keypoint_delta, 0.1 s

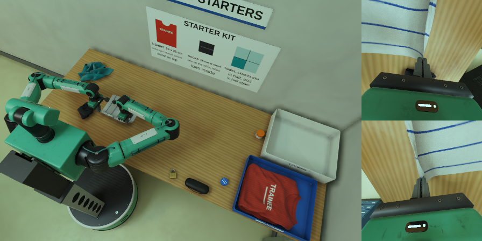R -338 1413 764, -8 99 -11, 39 13 91, 2. L -547 1414 851, -5 99 -13, -40 -14 -91, 2. Base. Camera 2303, 2 88 48, 100 -3 0

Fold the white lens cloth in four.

R511492527493493479496499487 L510491527492495482495500490 B500500500
